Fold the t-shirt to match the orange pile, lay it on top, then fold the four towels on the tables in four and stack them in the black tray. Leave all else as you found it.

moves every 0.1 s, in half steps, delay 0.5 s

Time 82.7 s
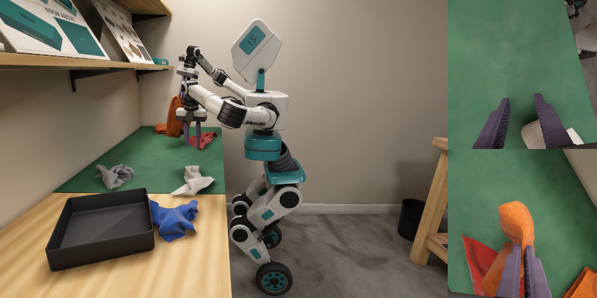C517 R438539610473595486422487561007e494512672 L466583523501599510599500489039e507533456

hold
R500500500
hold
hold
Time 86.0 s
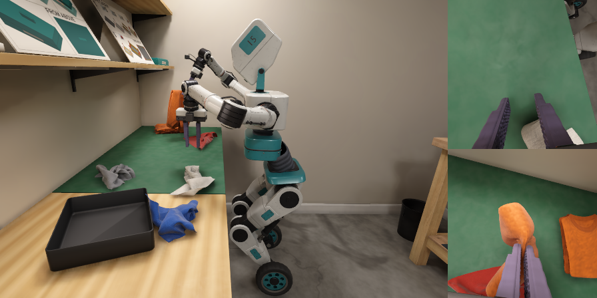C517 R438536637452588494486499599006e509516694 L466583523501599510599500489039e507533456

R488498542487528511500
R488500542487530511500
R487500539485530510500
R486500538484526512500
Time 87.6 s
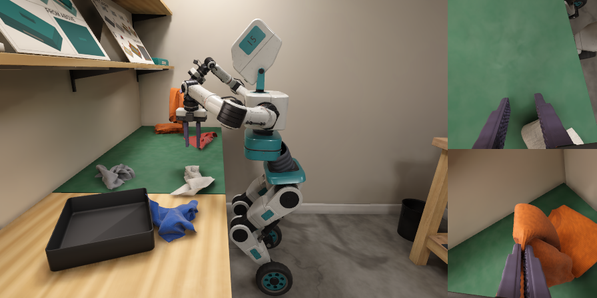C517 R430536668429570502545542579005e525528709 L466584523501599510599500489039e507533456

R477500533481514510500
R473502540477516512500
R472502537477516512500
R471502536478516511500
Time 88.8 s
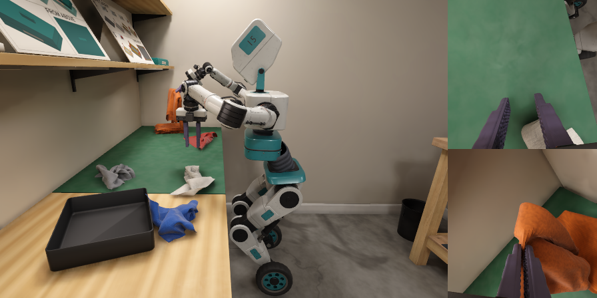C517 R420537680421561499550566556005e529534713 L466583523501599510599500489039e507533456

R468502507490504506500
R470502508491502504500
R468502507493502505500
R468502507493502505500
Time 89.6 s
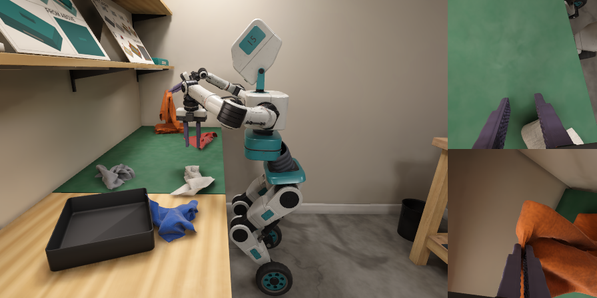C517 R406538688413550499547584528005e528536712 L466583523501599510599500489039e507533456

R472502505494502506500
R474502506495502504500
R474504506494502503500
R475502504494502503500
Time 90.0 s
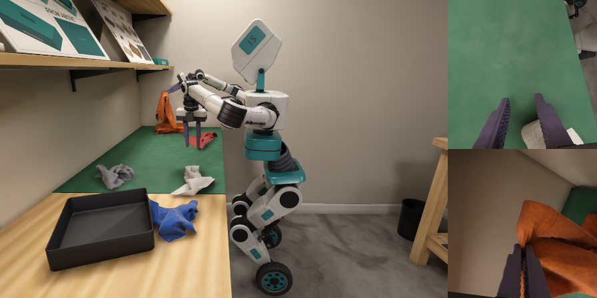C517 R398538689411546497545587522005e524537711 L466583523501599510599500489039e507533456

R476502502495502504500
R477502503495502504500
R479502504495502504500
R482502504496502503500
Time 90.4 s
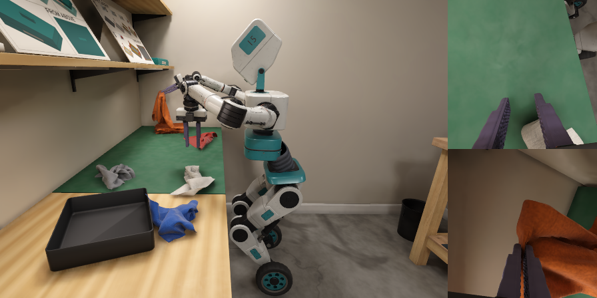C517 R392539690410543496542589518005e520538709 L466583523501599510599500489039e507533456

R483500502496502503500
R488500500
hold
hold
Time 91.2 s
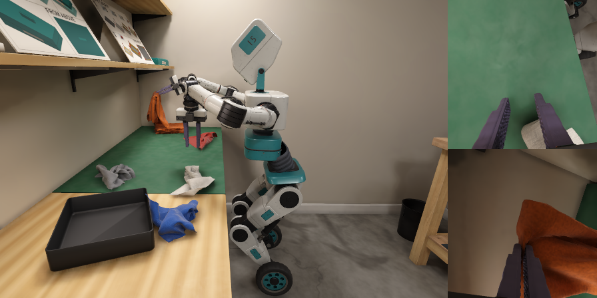C517 R383541692408540496539591511005e515539706 L466584523501599510599500489039e507533456

hold
hold
hold
hold
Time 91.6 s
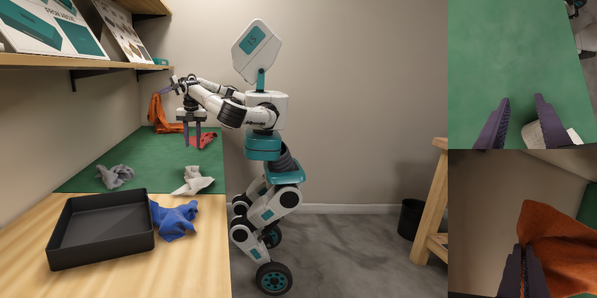C517 R383541692408540496539591511005e515539706 L466583523501599510599500489039e507533456

hold
hold
hold
hold
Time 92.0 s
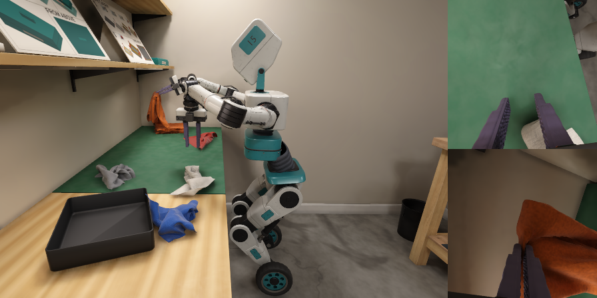C517 R383541692408540496539591511005e515539706 L466583523501599510599500489039e507533456

hold
R500498500
R496490500498500503500
R491478500497498505500
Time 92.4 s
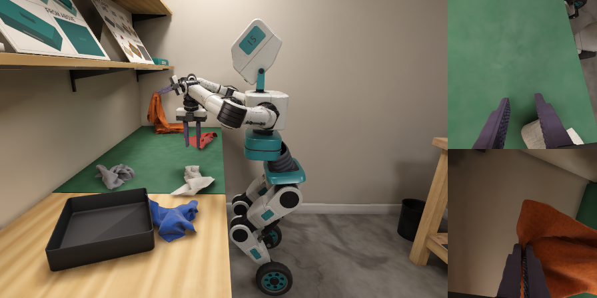C517 R383541692408540496539591511005e515539706 L466583523501599510599500489039e507533456

R486474497498498508500
R482472495497500510500
R480478495497500510500
R477484496497500510500
R475492495497500510500
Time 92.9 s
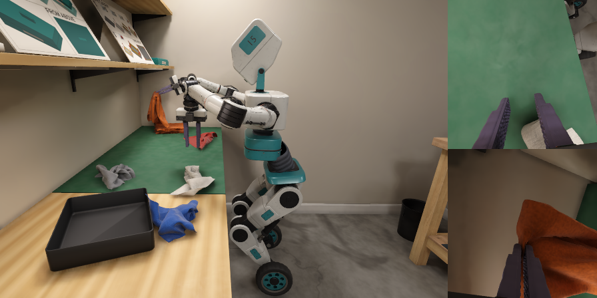C517 R383540692408539495538592510005e514539706 L466583523501599510599500489039e507533456

R474494493497500510500e487498490
R478496494498500508500
R482496495499500506500
R489500499
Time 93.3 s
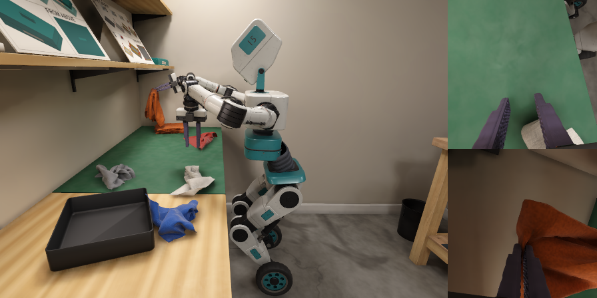C517 R379534691406533494533594509005e512539704 L466583523501599510599500489039e507533456

hold
hold
hold
hold
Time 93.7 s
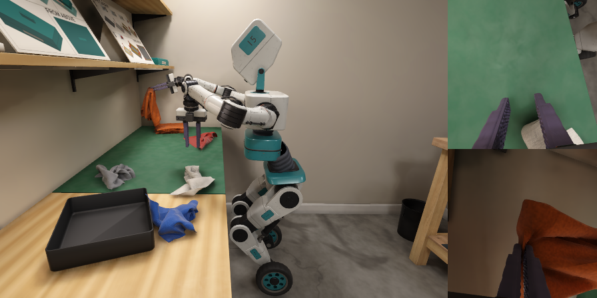C517 R374533690404527493527596507005e509539702 L466584523501599510599500489039e507533456

hold
hold
hold
hold
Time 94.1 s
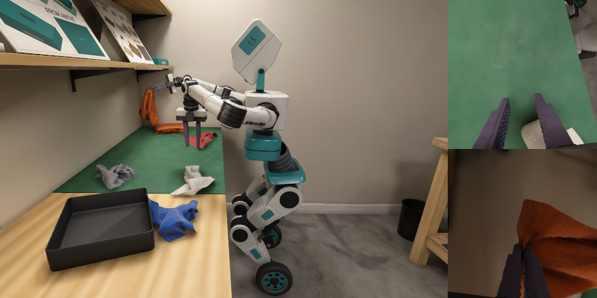C517 R372533690404526493526596507005e508539701 L466583523501599510599500489039e507533456

hold
hold
hold
hold
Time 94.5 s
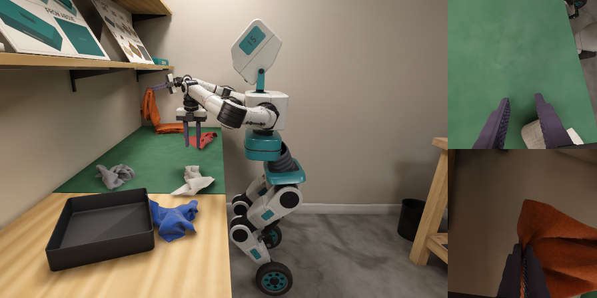C517 R372533690404526493526596507005e508539701 L466583523501599510599500489039e507533456

hold
hold
hold
hold
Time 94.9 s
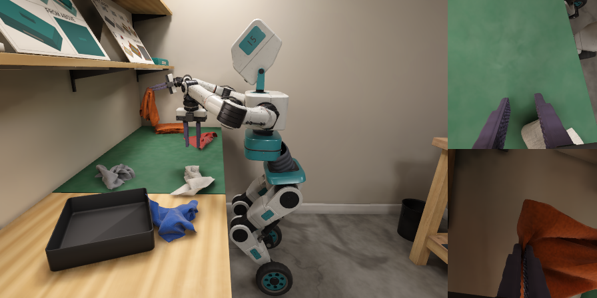C517 R372533690404526493526596507005e508539701 L466583523501599510599500489039e507533456

hold
hold
hold
hold
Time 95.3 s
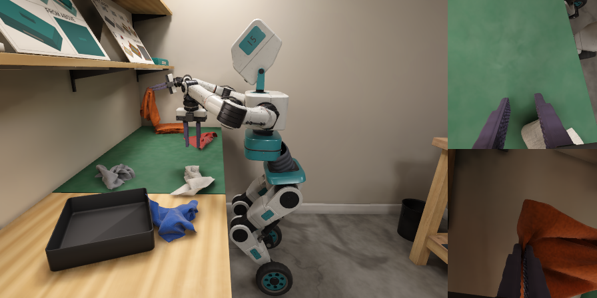C517 R372533690404526493526596507005e508539701 L466583523501599510599500489039e507533456

hold
hold
hold
hold
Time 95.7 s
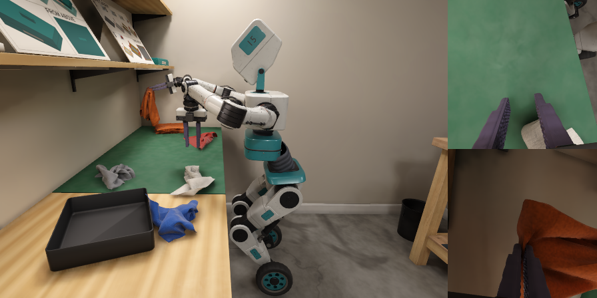C517 R372533690404526493526596507005e508539701 L466583523501599510599500489039e507533456

hold
hold
hold
hold
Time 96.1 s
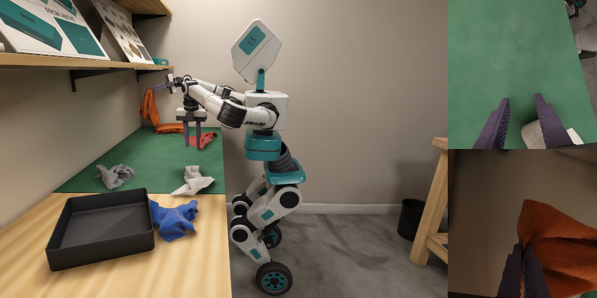C517 R372533690404526493526596507005e508539701 L466583523501599510599500489039e507533456

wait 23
R502506501501500498500
R504514500500500496500
R506520501501500494500
R510524503501500494500
R514526503502500492500
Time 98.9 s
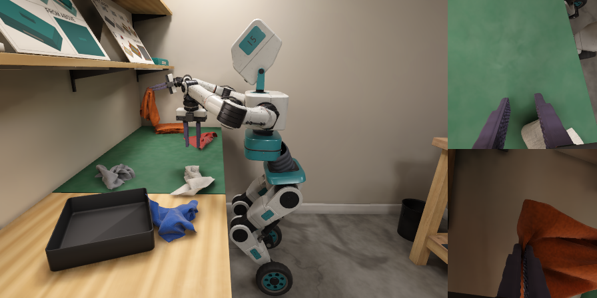C517 R372533690404526493526596507005e508539701 L466583523501599510599500489039e507533456

R516528504502500492500
R520528505503500490500
R523532504503500490500
R530530508501500489500
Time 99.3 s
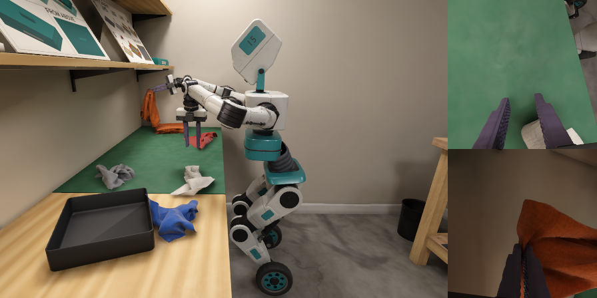C517 R373536690405530493529595508005e508539702 L466583523501599510599500489039e507533456

R536532509502500488500
R539532508503500486500
R539532508503500486500
R539532508502500488500
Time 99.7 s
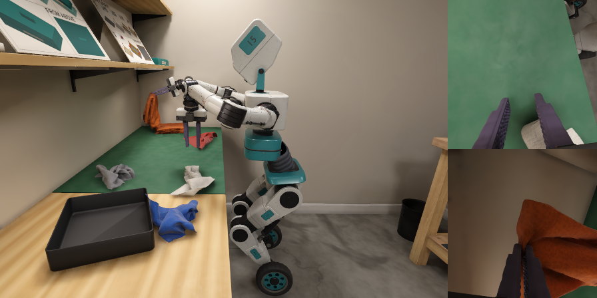C517 R376542690407535494535593510005e511540703 L466583523501599510599500489039e507533456

R538534510503500490500
R538534510503500490500
R538534510503500490500
R536534509502500492500
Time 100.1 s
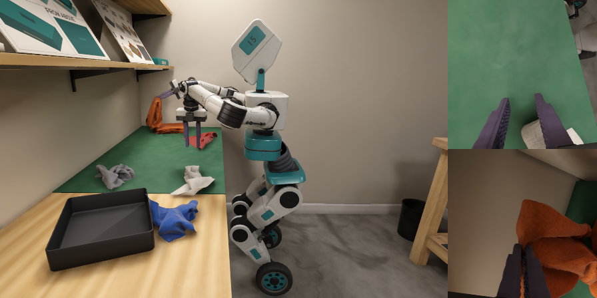C517 R385550692411545495544589512005e516541707 L466583523501599510599500489039e507533456

R534534510500500491500
R534534510
R535534508500500496500
R532534509502500497500
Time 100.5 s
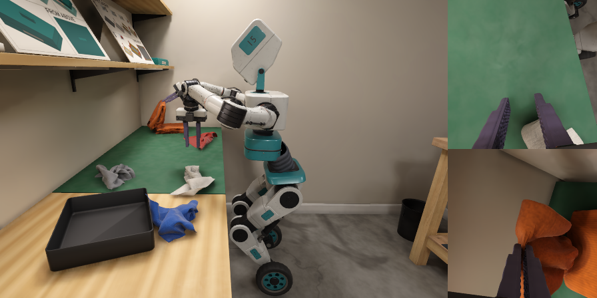C517 R393557695414551497550585514005e522542710 L466583523501599510599500489039e507533456

R530532508
R527530506499498497500
R524528506499498497500
R521524507
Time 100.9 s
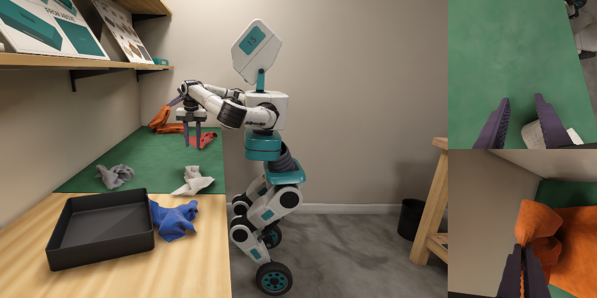C517 R401564697417555497554583515005e528544713 L466584523501599510599500489039e507533456

R519520504501500498500
R511510501
R503504499
hold
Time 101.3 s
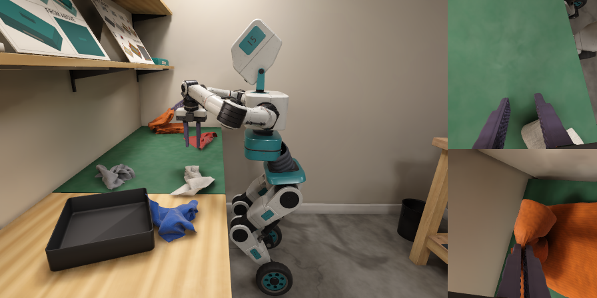C517 R407571698417556497555582515005e535546716 L466583523501599510599500489039e507533456

hold
hold
hold
hold
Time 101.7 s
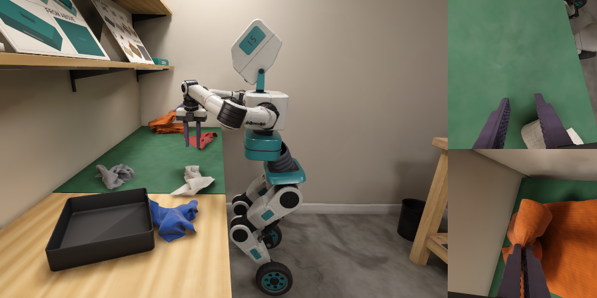C517 R410575699418557497556581516005e539546717 L466583523501599510599500489039e507533456

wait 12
R505508503
R513518505
R519526506
R520528505
R521530507501502498500
R524532506
R527534508
R527534508
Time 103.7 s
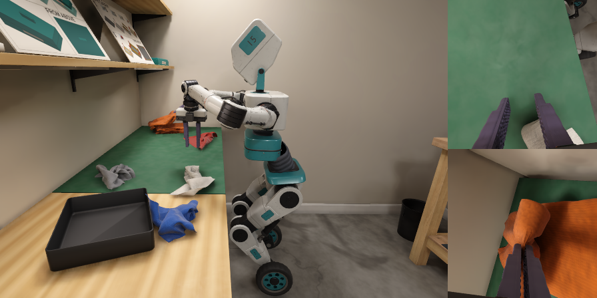C517 R412576699418557497556581516005e540547717 L466584523501599510599500489039e507533456

R527532508
R527530506500500500500
R526526507499500502500
R526526507
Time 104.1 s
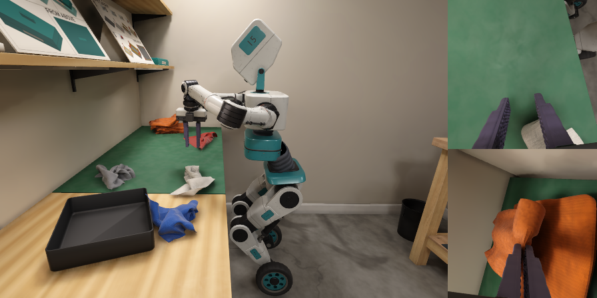C517 R417584701418557498556581516005e545548718 L466583523501599510599500489039e507533456

R521522507
R520520505500500500500
R519516504
R513512505
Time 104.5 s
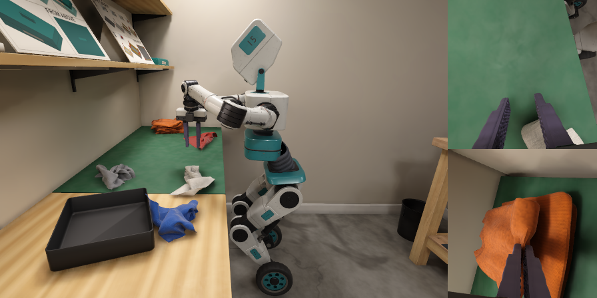C517 R423591703418557498556581516005e551548719 L466583523501599510599500489039e507533456

R508510502
hold
hold
R502508501499500497500
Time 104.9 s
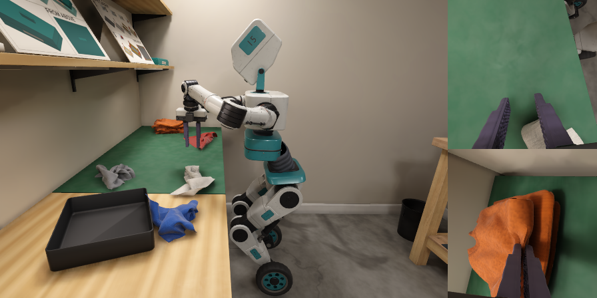C517 R427595704417556498555582515005e556548719 L466583523501599510599500489039e507533456

hold
hold
hold
hold
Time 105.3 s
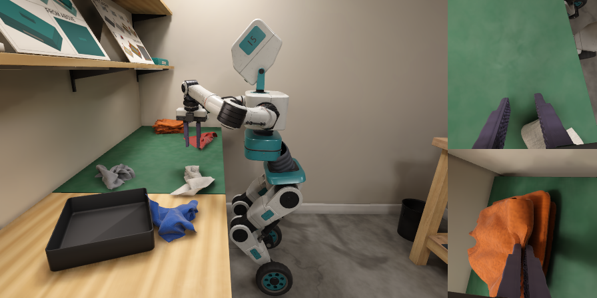C517 R429595704417555498554583515005e558547719 L466583523501599510599500489039e507533456

hold
hold
hold
hold
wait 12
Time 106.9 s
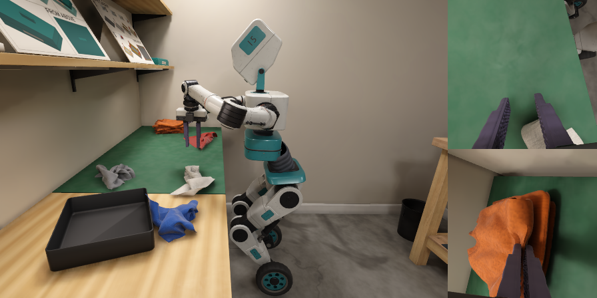C517 R429595704417555497554583515005e558547719 L466583523501599510599500489039e507533456

hold
hold
hold
hold
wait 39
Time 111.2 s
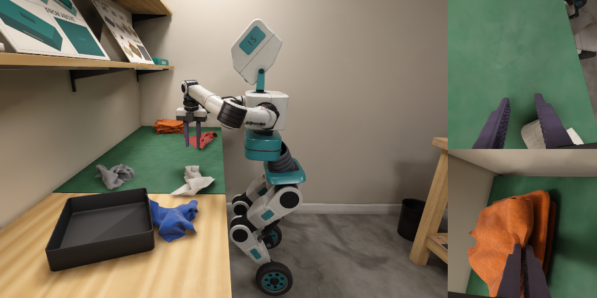C517 R429595704417555497554583515005e558547719 L466583523501599510599500489039e507533456

hold
hold
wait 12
R500506500
hold
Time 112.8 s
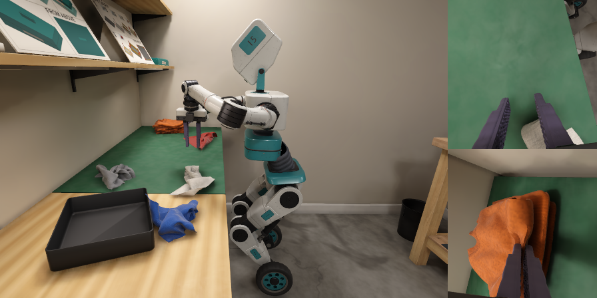C517 R429595704417555498554583515005e559547719 L466583523501599510599500489039e507533456

hold
hold
hold
hold
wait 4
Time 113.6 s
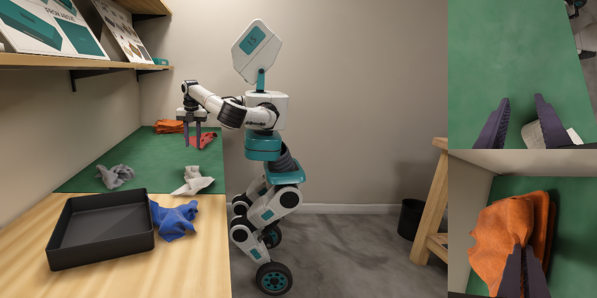C517 R429596704417555498554582515005e558547719 L466583523501599510599500489039e507533456

hold
hold
hold
hold
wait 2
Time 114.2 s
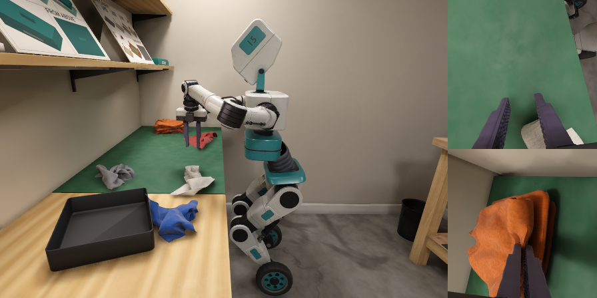C517 R429595704417555497555582515005e558547719 L466583523501599510599500489039e507533456

hold
hold
hold
hold
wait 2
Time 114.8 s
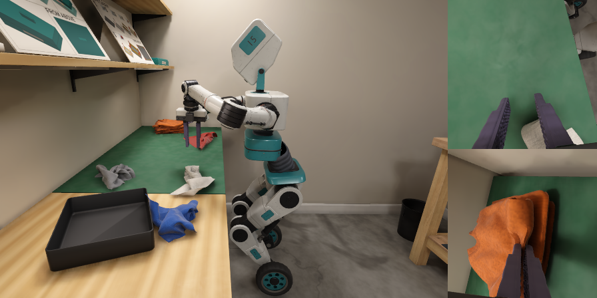C517 R429596704417555498555582515005e559547719 L466583523501599510599500489039e507533456

hold
R504506500500500500500
R511506501499500502500
R516506504498500503500
R518506505498500503500
R516504504499500502500
R512504502499500502500
R508504502
hold
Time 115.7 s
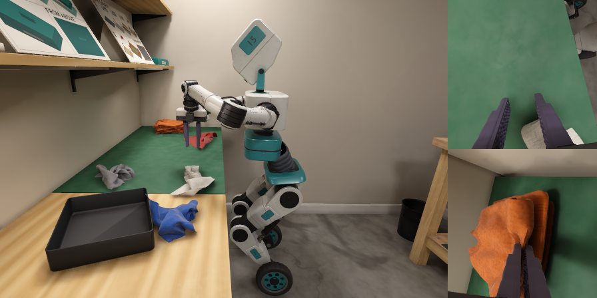C517 R430596705416554497553584515005e560547719 L466583523501599510599500489039e507533456

hold
hold
hold
hold
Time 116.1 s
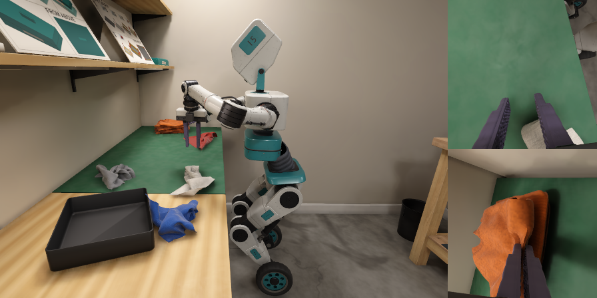C517 R433596705414550496549586514005e564546718 L466583523501599510599500489039e507533456

hold
hold
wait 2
R500500500
hold
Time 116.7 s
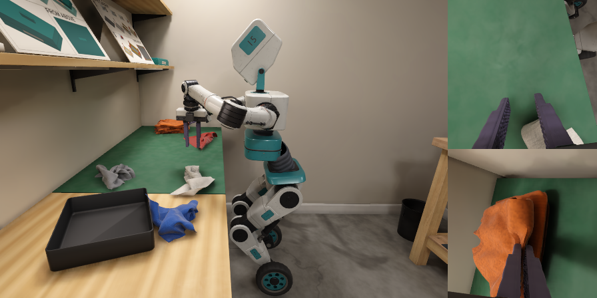C517 R434596705414551496550586514005e564546718 L466583523501599510599500489039e507533456

hold
R500502500500500500500
R500500500
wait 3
R500502500500500500513
